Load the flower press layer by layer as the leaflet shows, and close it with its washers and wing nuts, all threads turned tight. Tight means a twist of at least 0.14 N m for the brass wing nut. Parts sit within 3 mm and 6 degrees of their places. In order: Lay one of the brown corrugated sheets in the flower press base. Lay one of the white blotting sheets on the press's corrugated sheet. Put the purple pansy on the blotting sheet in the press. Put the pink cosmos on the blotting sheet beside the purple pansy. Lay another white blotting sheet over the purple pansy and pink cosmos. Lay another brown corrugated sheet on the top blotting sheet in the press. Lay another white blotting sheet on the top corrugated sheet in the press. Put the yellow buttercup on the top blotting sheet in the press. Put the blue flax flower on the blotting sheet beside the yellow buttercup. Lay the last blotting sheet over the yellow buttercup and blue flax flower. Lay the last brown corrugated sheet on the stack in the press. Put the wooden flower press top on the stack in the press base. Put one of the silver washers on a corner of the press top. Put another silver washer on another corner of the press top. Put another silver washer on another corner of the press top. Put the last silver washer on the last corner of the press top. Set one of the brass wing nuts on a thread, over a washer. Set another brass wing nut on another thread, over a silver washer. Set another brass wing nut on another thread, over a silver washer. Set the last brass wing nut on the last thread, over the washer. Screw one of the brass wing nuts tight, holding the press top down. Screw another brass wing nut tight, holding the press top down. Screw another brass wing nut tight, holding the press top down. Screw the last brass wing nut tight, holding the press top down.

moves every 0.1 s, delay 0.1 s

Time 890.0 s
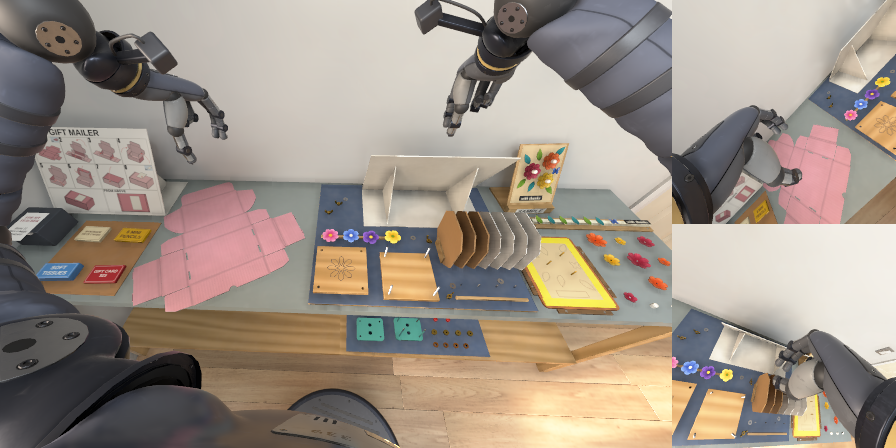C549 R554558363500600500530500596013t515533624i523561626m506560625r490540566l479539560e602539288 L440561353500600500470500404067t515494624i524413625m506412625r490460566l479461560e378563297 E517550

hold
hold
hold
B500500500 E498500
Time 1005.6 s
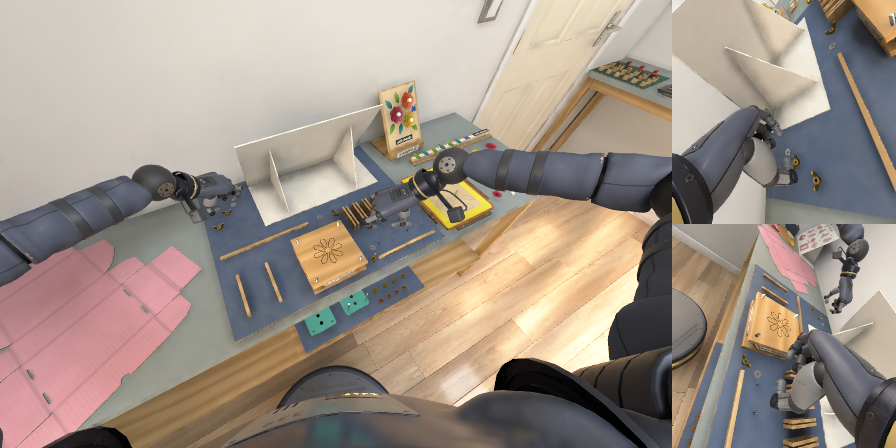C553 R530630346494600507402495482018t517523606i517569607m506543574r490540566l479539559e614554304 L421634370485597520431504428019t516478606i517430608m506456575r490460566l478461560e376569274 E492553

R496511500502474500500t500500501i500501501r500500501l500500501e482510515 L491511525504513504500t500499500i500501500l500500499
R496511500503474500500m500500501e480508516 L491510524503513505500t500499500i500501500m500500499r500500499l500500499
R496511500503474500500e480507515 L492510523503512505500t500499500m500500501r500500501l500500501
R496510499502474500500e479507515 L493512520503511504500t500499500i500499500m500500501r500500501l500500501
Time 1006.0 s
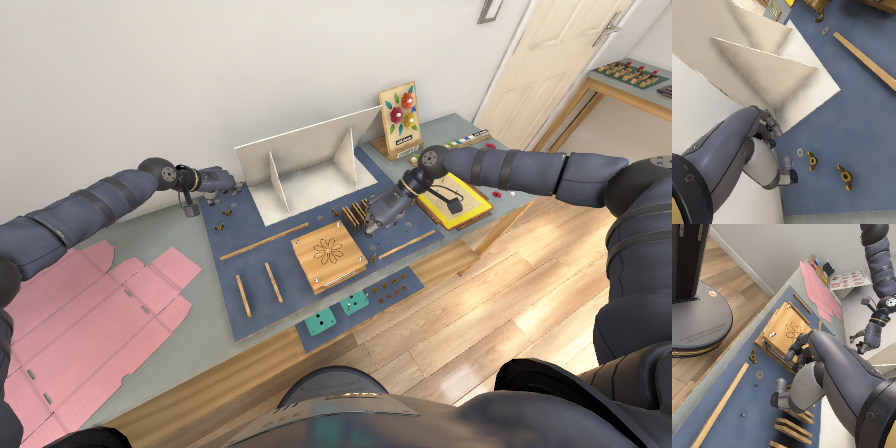C553 R528635346491599508416496446018t517524607i517569608m506543574r490540566l479539560e607559310 L416639381483595527418502442019t517478606i517431607m506456574r490460565l479461559e383573282 E492553

R496510499502474500500 L495514515503508503500
R496511500502475499500 L496516510502505502500t500499500
R496515500502478499500 L497516508501504502500
R497518500502482500500 L497515507501504502500
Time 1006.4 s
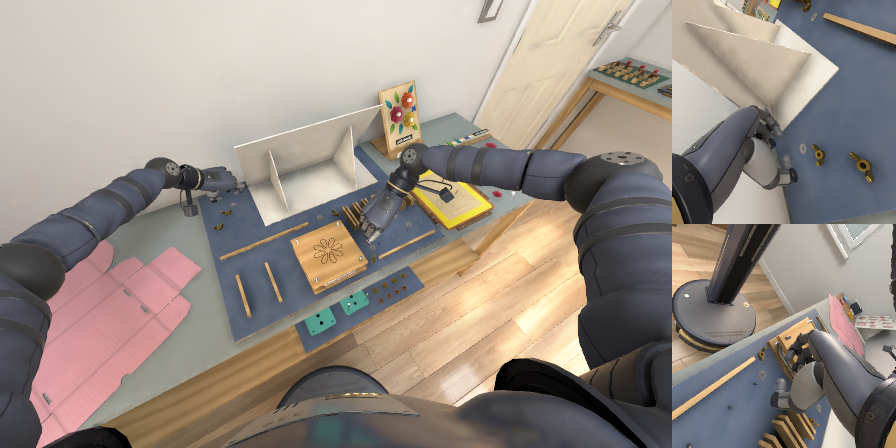C553 R526640346488599507442499419018t517524607i517570608m506543575r490540566l479539560e598562316 L414645388483593532413501451018t517476606i517430607m506456575r490460566l478461560e390578287 E492553

R498522500501486500500 L499513504
R499524500501491500500e484511506 L500510501
R499522499500495500500e489509503 L500509500
R500517500e492508502 L500509499
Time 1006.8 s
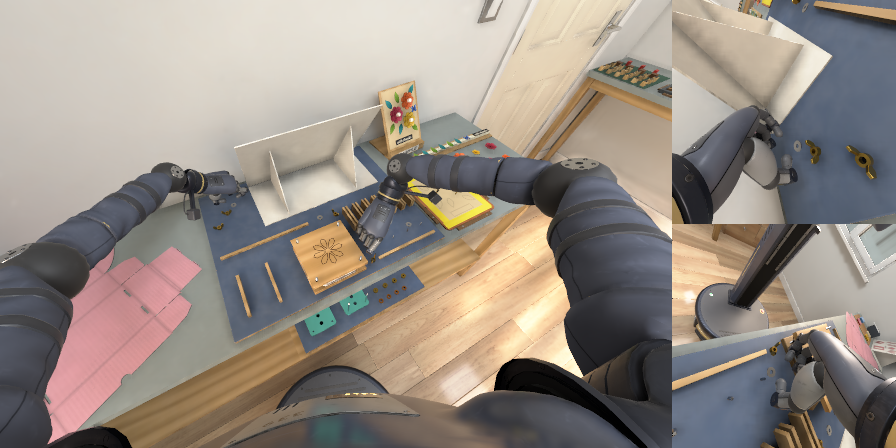C553 R526649346487599506458499409018t517524607i517570608m506543575r490540567l479539560e590568319 L414651389483593533411500454018t517476606i517430607m506456575r490460566l478461560e395581290 E492553

R500510500 L499506499
R500503500
hold
L500499500
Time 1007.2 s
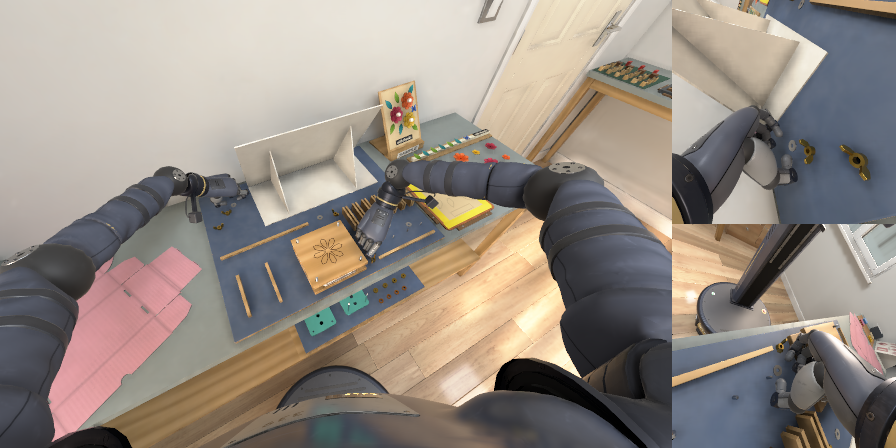C553 R525653346487599505458499409018t517524607i517570608m506543575r490540567l479539560e588570319 L414653389483593533411500454018t517476606i517430607m506456575r490460566l478461560e396583290 E492553

hold
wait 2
L500499501
hold
hold
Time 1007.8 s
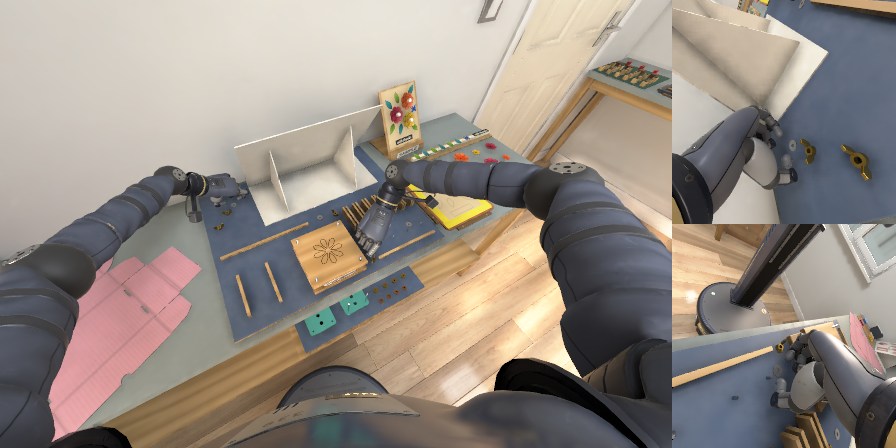C553 R526653346487599505458499409018t517524607i517570608m506543575r490540567l479539560e588570319 L414652389483593533411500454018t517476606i517430607m506456575r490460566l478461560e396583290 E492553

hold
R500504500t500505500i500495500
R500508500501501499500
R499508500t501504500i501495500
R499506499500500500500t501502500i501495500
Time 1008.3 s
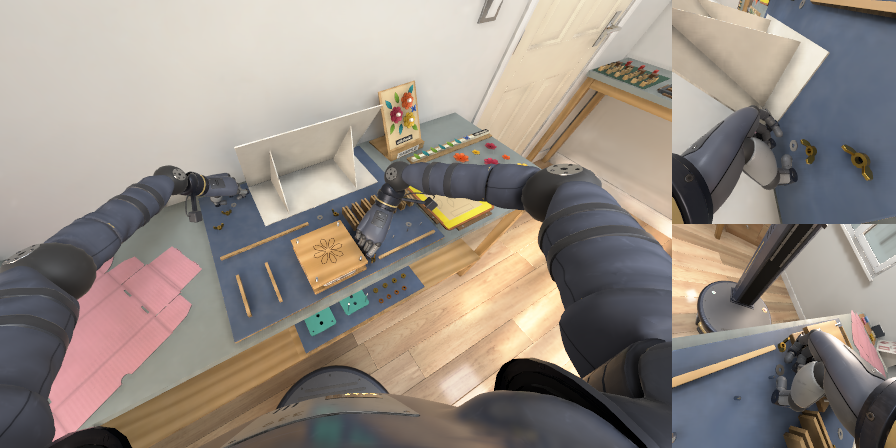C553 R526655346488599506458500409012t517528607i517566608m506543575r490540567l479539560e587570319 L414652389483593533411500454018t517476606i517430607m506456575r490460566l478461560e396582290 E492553

R500504500i501495500
R501503500t500502500i500495500
Rt500503499i500495500
Rt500504499i500495500
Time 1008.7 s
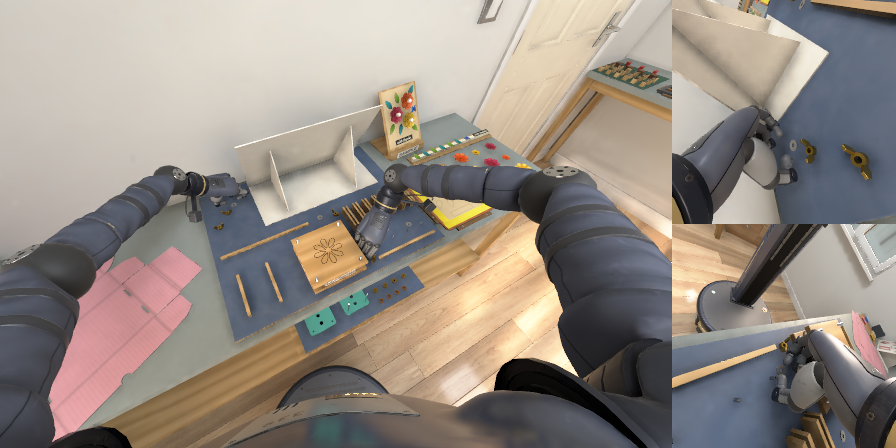C553 R525656346487599506458500409007t518530607i518561608m506543575r490540567l479539560e587572319 L414652390483593533411500454018t517476606i517430607m506456575r490460566l478461560e396583291 E492553

Rt500504499i501495500
R502501502t500502500i500498500
R502496502t500500499i500498499m500500499r500500499l500500499
R501490501t500502498i500496498m500500497r500500497l501500497
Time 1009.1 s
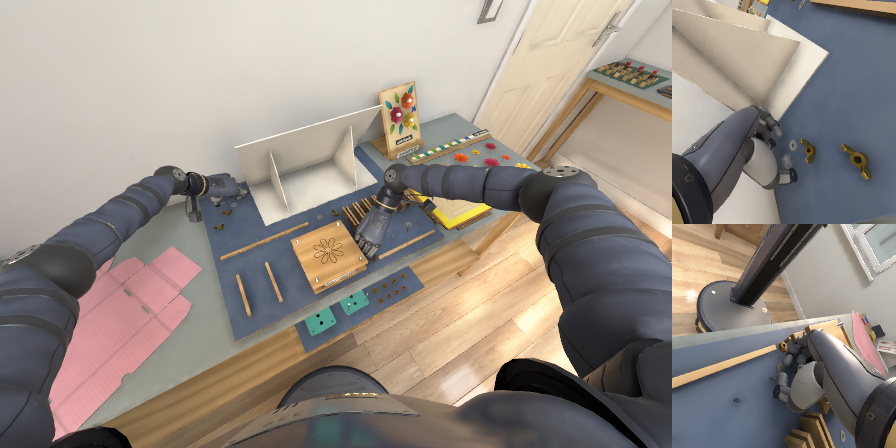C553 R525656346488599506458500409004t518533607i518559608m506543575r490540566l479539560e587571319 L414652389483593533411500454018t517476606i517430607m506456575r490460566l478461560e396583290 E492553

R499479501i501496498
R497471501t501504498i501496498m500500497r500500497l501500497
R487465506500502500500t500503499m500500497r500500497l500500497e498481505
R474464512500504500500m500500497r500500497e486483510
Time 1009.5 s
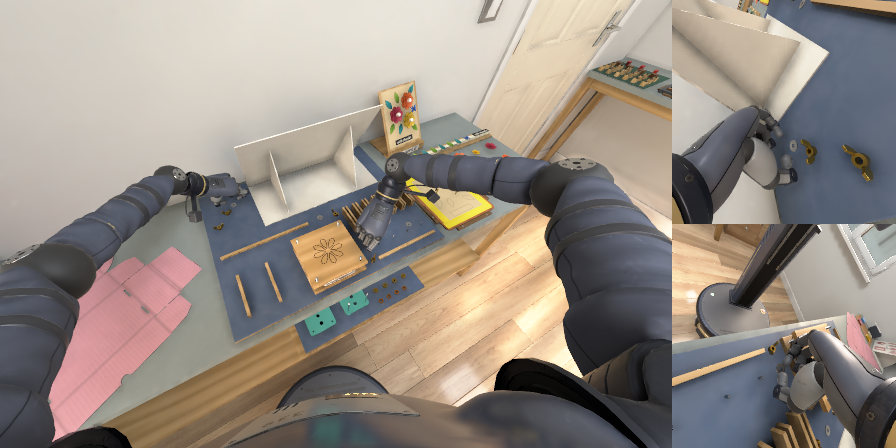C553 R523644347488599506457500410004t518533606i518559608m506543570r490540562l479539556e588566320 L414652389482593533411500454018t517476606i517430607m506456575r490460566l478461560e396583290 E492553

R463467518500506500500m500500497r500500497l500500498e474487514
R458475520500506500500e467492514
R459488520500506500500m500500497r500501498l500501498e463498512
R465500517500505500500
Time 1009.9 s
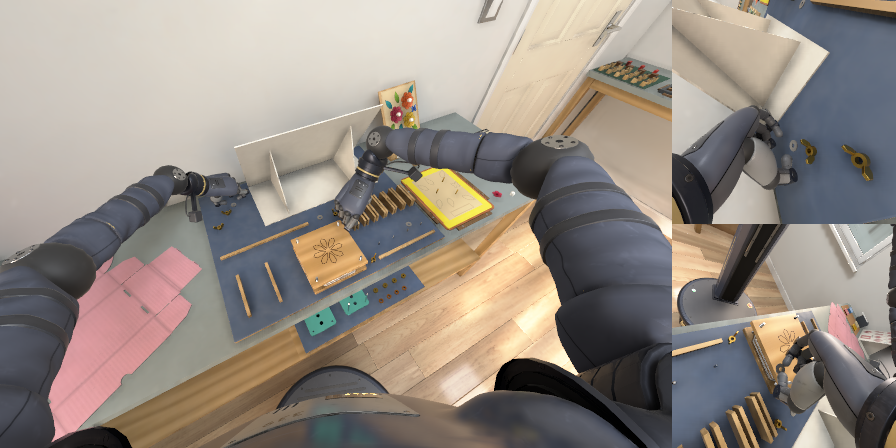C553 R509634354488599507450500413004t518533607i518559608m506543567r490540560l479539554e580561324 L414652389483593533411500454018t517476606i517430607m506456575r490460566l478461560e396582290 E492553

R478509511500504500500
R491513505m500501499r499501499l500501499
R498510501
R500503500
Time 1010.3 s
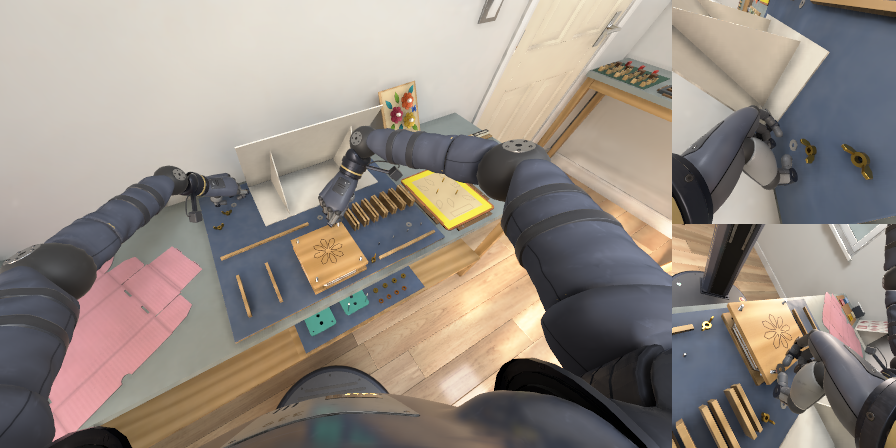C553 R501638358489599507446500416004t518533607i518559608m506544565r490541558l478541552e569565326 L414653389483593533411500454018t517476606i517430607m506456575r490460566l478461560e396583290 E492553

hold
hold
R499504500
R498507500
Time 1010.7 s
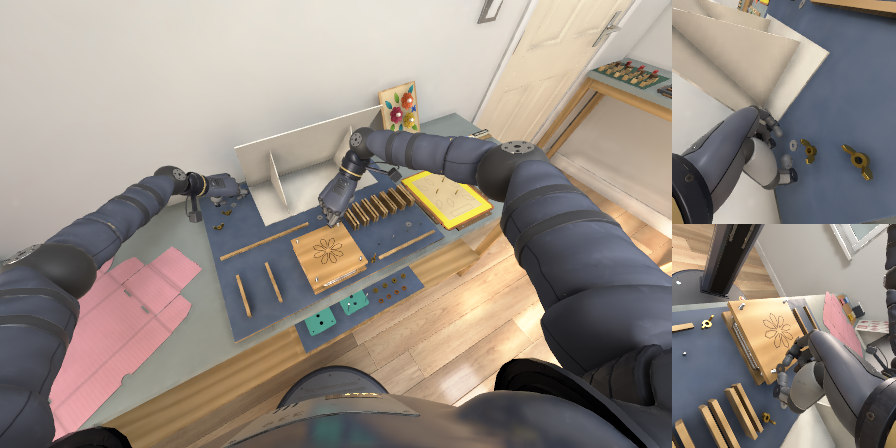C553 R500638359489599507446500416004t518533607i518559608m506544565r490541558l478541552e568565326 L414653389483593533411500454018t517476606i517430607m506456575r490460566l478461560e396583290 E492553

R498508500
R499507500
R499508499
R500509499
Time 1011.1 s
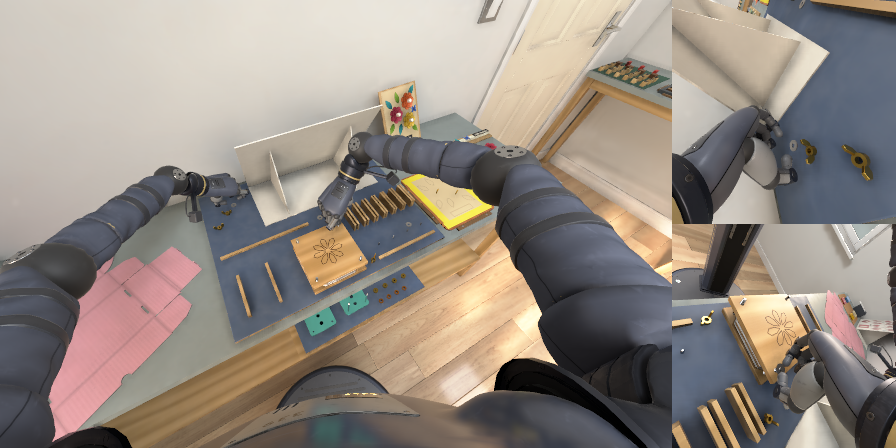C553 R500641359489599507446500416004t518533607i518559608m506544565r490541558l478541552e567567326 L414653389483593533411500454018t517476606i517430607m506456575r490460566l478461560e396583290 E492553

R500506500
hold
hold
hold
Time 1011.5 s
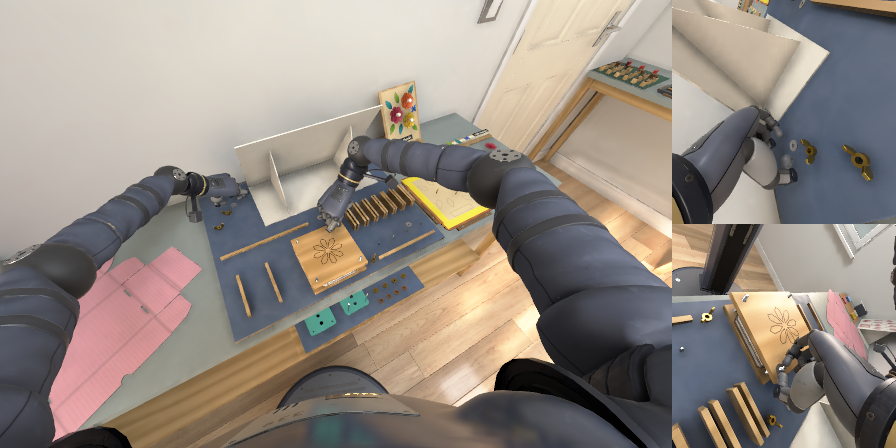C553 R499643359489599507446500416004t517533607i519559608m506544565r490541558l478541552e566569326 L414653389483593533411500454018t517476606i517430607m506456575r490460566l478461560e396583290 E492553

Rt500502499i500498499 L501505499t501495500i500505500
R501499500t500500499i500499500 L501509499
R501498500t500498500i500502500 L500509499i500505500
R500497500t500497500i500503500 L500505499t500498500i500505500
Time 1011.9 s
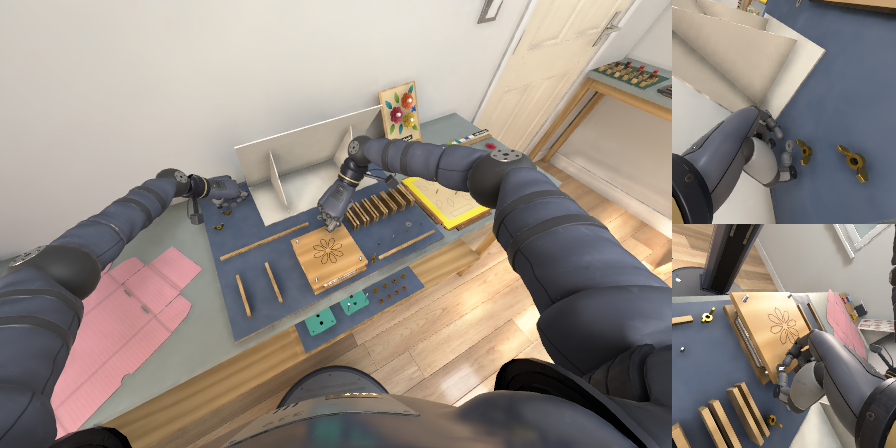C553 R500643359489599507446500416005t517532606i518559608m506544565r490541558l478541552e566569326 L414655389483593533411500454011t518472606i517435608m506456575r490460566l478461560e398584290 E492553

R500495500t500495501i500506500m500500501r500500501l500500501 L500503499i501505500
R500492500t500493500i499509500m500499505r500498503l501498503 L500503499t500498500i501505500
R500486500m500500506r501498503l501498503 Lt500497500i501505500
R503480500m500500506r501498503l501498503e507486502 L499503499t500496500i500505500
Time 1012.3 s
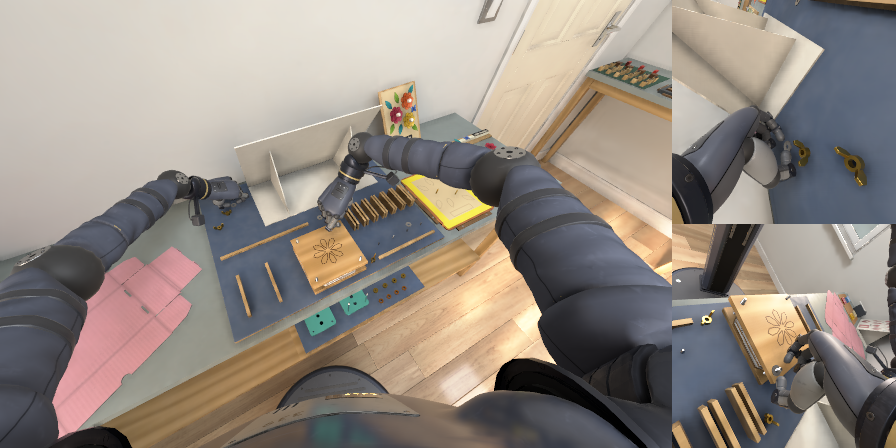C553 R500640359489599507446500416015t517526607i518567608m506544568r490540560l478540554e567568326 L414656389483593533411500454007t517470607i518438608m506456575r490460566l478461560e398584291 E492553

R518481503499504499500i499502500m500500504r500500502l501499503e519485499 Li500505500
R536489506498508498500m500500503r500500502l500500502e530490495 L498502499t500497500i500505500
R552500509498510498500m500500502r500500502l500500502e537496491 L498496499t500501499i500501499
R561507511497512498500r500500502e537500489 L499487498t501499498i501503498m500500498r500500498l501500498
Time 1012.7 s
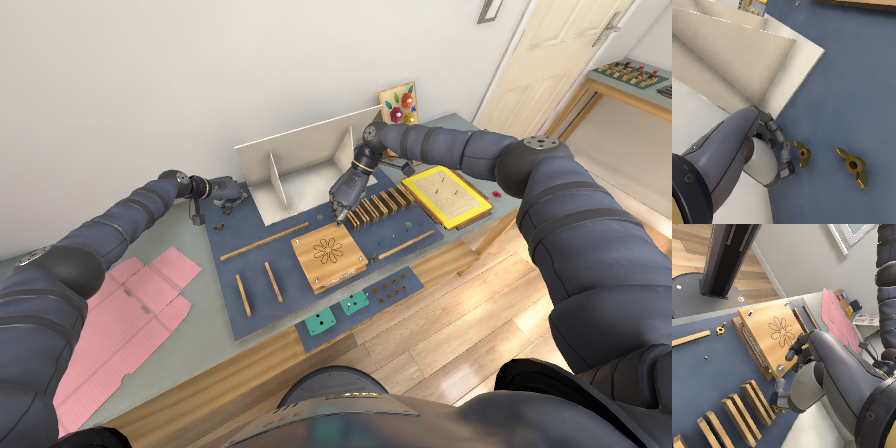C553 R514634361492599507438500421018t517524606i517570608m506544574r490539563l479539558e579562324 L414655389483593533411500454004t517467607i518441608m506456574r490460566l478461560e397584291 E492553

R564510512496513497500l500500502e534502486 L504475495t501498498m500500497r500500497
R564511511497513496500r500501501e530503486 L512470489i500502499m500500497r500500497l501500497
R564511510497512496500r500501501e524503488 L527475476m500500497r500500497e472480484
R561513510497512497500r500501501e518505490 L541484463t499498499m500500497l500499498e472480481
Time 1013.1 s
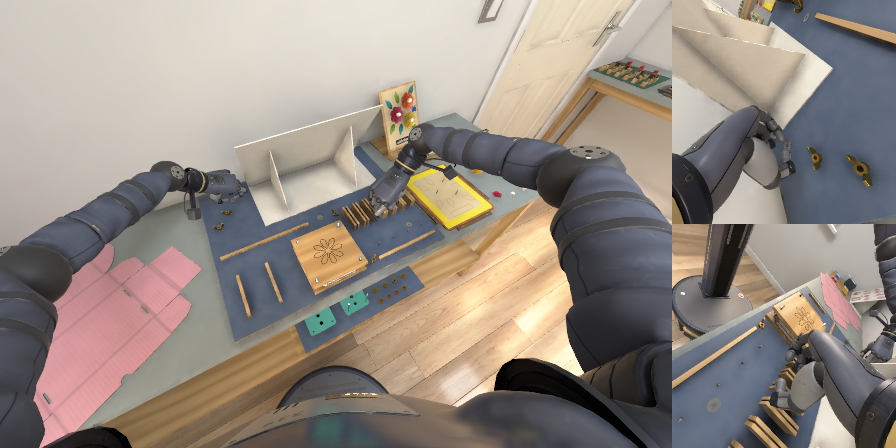C553 R538638365496600503426500433018t517524607i517570608m506544574r490540565l478539559e589563320 L418645386482593533411500453004t518467606i518441608m506456571r490460563l479461557e391579287 E492553

R548521508498509498500 L549489456m500500497r500499498
R531529505498506498500 L551490455
R514528503 L552490456t500498499r500499499l500500499
R503523502500501499500 L552490458i500503499m500500499r500499498
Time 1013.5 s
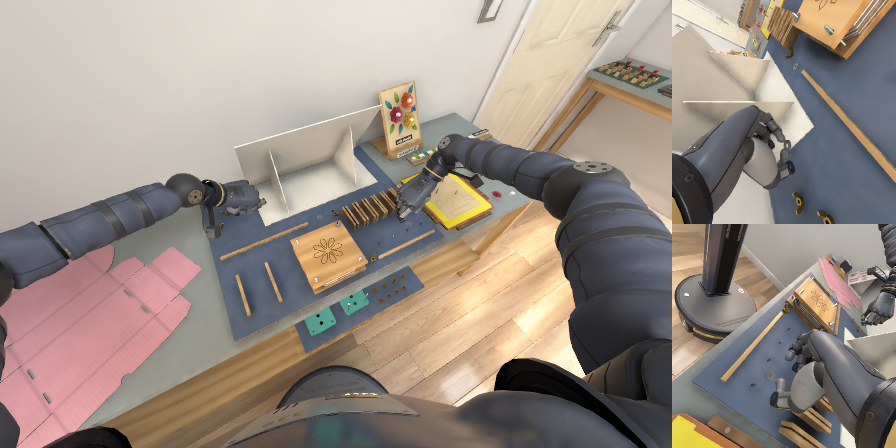C553 R556648368499600500418499442018t517524607i517570608m506544574r490540566l478539559e593568317 L438640368482593533411499454003t517467606i518441608m506456568r490459561l479460556e381572281 E492553

R499513501 L554490461t501497498i501504498l500500498
L555489464t500496498i501505498m500500498r500499498l500499498
L553489469m500499498r500499498
L546492474500500500500t500497498i501504498
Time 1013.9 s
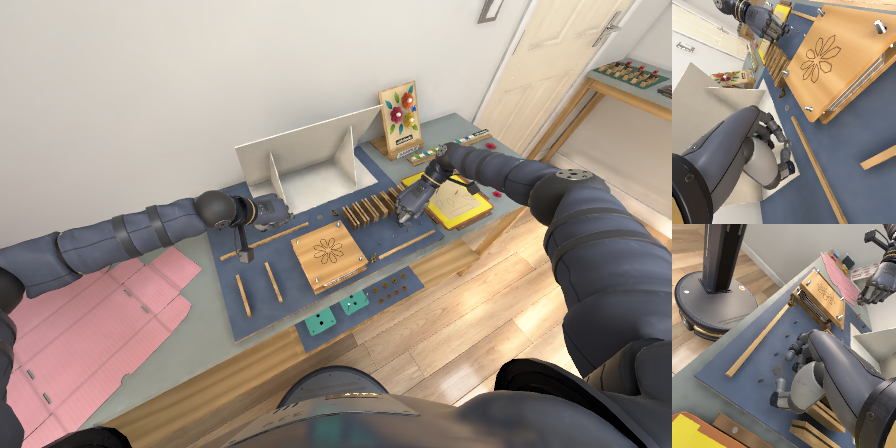C553 R556653368500600500418500443018t517524607i517570608m506544574r490540566l478539559e590572317 L461636351482593533411500454003t518467606i518441608m506456566r490458559l478459553e382575280 E492553

L531502484i501505498
L516510492t500498499i500504499
L505509496m500501501r500501501l501500501
Lm500501502
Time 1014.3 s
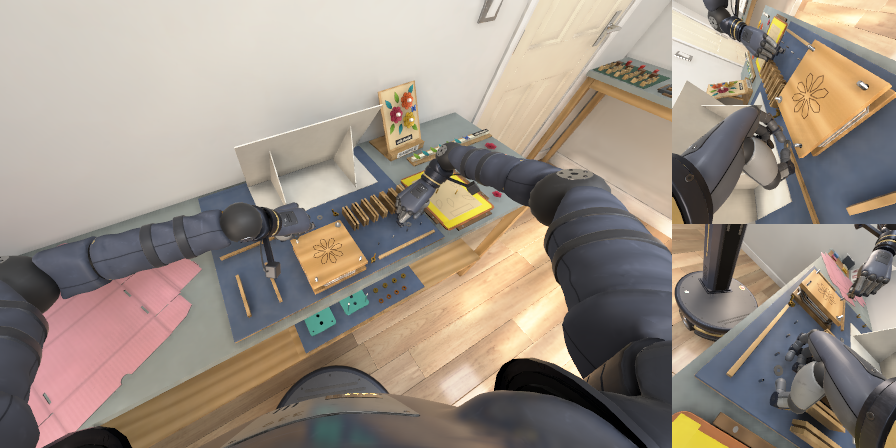C553 R556653368500600500418500443018t517524607i517570608m506544574r490540566l478539559e590572317 L473637345482593533411500454004t518467606i518441609m506455566r490458558l478459553e388581284 E492553

L500500500i501503498r500501502l501501501
hold
L500501501
L500504501
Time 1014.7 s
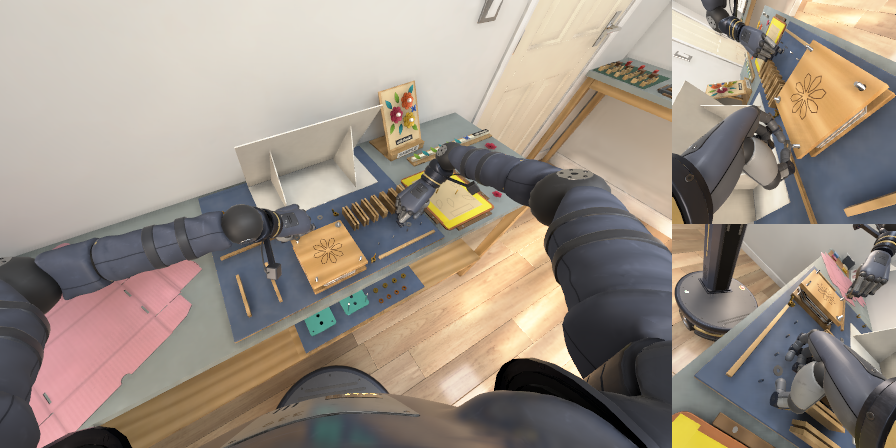C553 R556653368500600500418500443018t517524607i517570608m506544574r490540566l478539559e590572317 L473637345482593533411500454003t518467607i518441608m506456567r490459560l479460554e388581284 E492553

L500507501
L500508500
L500507500
L500508500
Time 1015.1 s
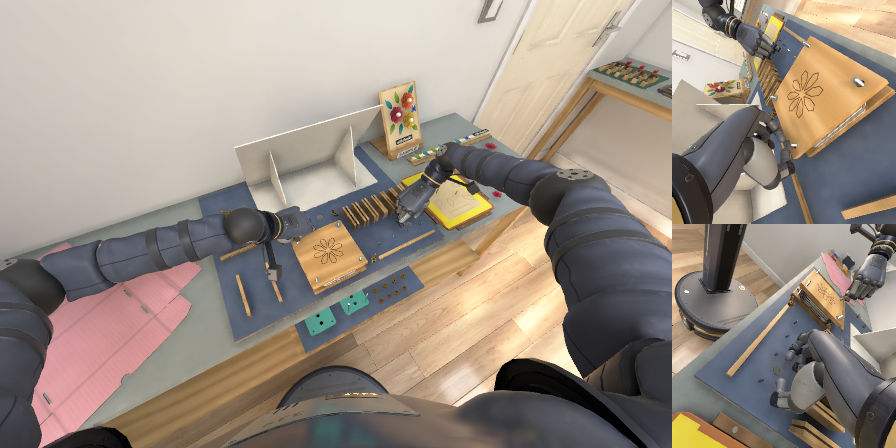C553 R556653368500600500418500443018t517524607i517570608m506544574r490540566l478539559e590571317 L473641345482593533411500454003t518467607i519441608m506456567r490459560l479460554e389583283 E492553

L500508500
L500506500
hold
hold
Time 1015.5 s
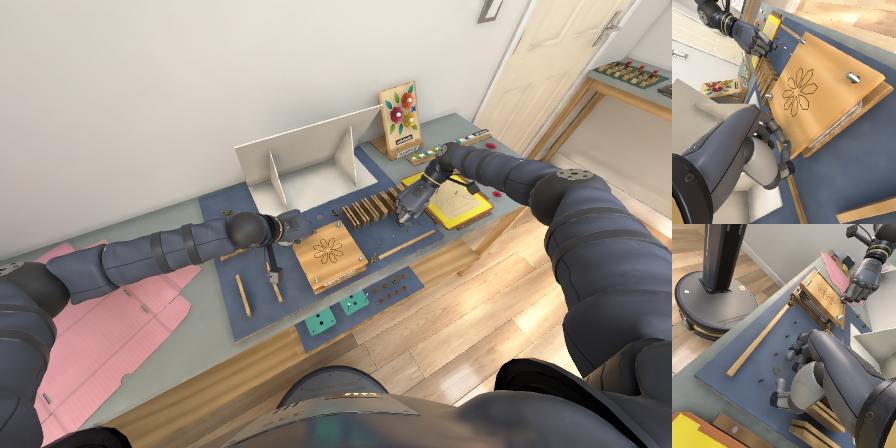C553 R556653368500600500418500443018t517524607i517570608m506544574r490540566l478539559e590571317 L473643345482593533411500454003t518467607i519441608m506456567r490459560l479460554e389584283 E492553

hold
R500505499t500505500i501495500 L500499499t500499500i500502499
R499509498 L500498499t500500499i500501500
R499509499i501495500 L500498500t500502500i500498500
R500505500t500502500i500495500 L500497500t500503500i500497500
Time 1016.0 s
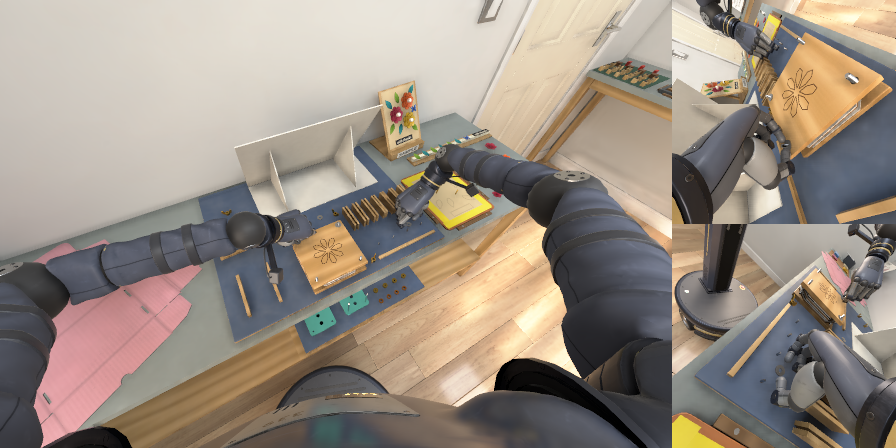C553 R556655368500600500418500443013t517527607i518567608m506544574r490540566l478539559e590573317 L473643345482593533411500454004t518467607i518441608m506456567r490459560l479460554e389584283 E492553

R500503500i500495500 L500496500t500507501i499491500m500500502r500500502l500500501
R500502500t500502500i500495500 L500493500t499507500i498490499m500500504r500501503l500501502
R501502500t500503500i501495500 L500486500m500500505r500501504l500502503
Rt500504500i501495500 L500479502500499499500m500500504e497487505
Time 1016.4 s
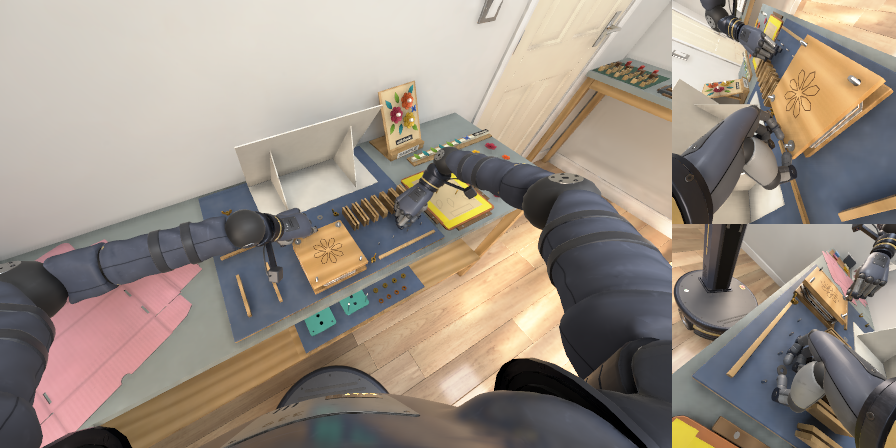C553 R556656368500600500418500442008t517530607i518562608m506544574r490540566l478539559e589574318 L473641345483593533411500454014t517474607i517433608m506456569r490459562l479460555e389583284 E492553

Rt500504500i500495500 L501474506496494496500r500500502l500500502
R502501500t500499499i500499499 L501473510492487494500r500500502
R502495500t500502498i500497498m500500499r500500499l500501499 L502476514489480491500m500500501
R501487500t501503498i501496498m500500497r500500497l501500497e507488500 L502481517487476488500i500501500l500499501
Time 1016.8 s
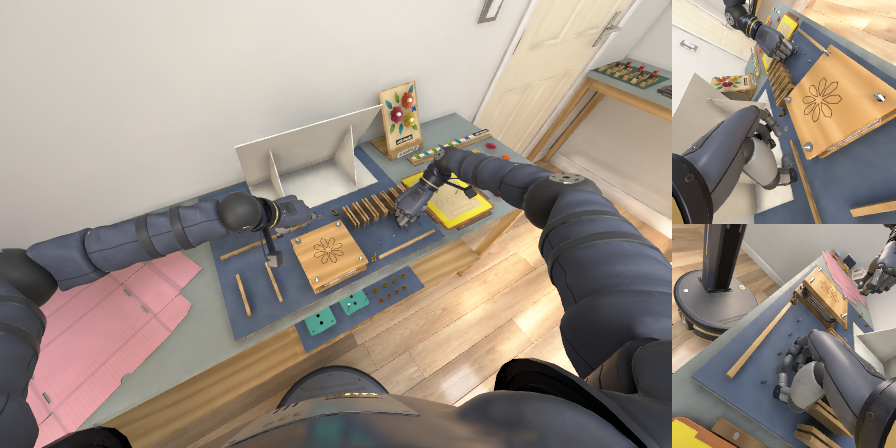C553 R556656368500600500418500442004t517532607i518559608m506544574r490540566l478539559e589573318 L473630347484595527416502446018t517476606i517429607m506456573r491460565l479461558e389578286 E492553

R497476497l501501497e513481499 L501484516487477488500
R490470491500501500500t500502499i500497499m500500497r500500497 L500487514489480490500
R476474478500502500500m500500497r500500497l500501498 L500490510492485492500
R462481465500503500500m500500497r499501498 L501493506495490495500
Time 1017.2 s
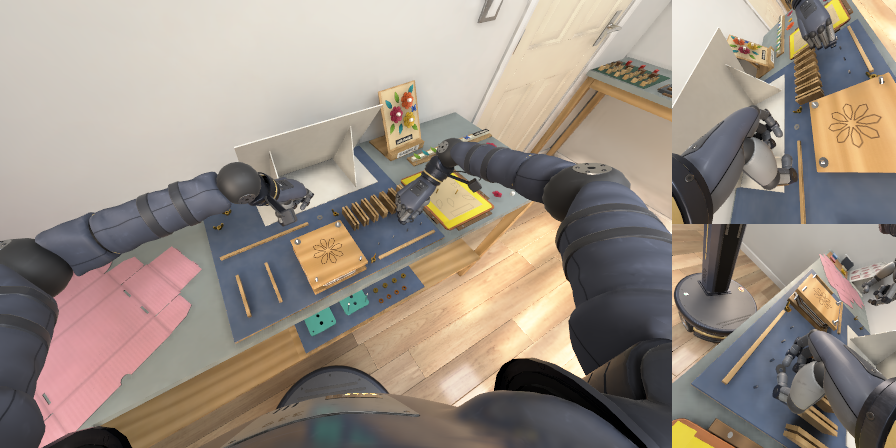C553 R554647366500600500418500443004t518532607i518559608m506544571r491540563l479540556e595567316 L474624353496600505439501421018t517476606i517430607m506456574r491460566l478461559e392578289 E492553

R455485458500504500500e519485490 L500497503498495498500
R453486457500505501500e512487494
R453486457499504501500e507488497 L499500500
R454487458499504501500l500500499e502491500
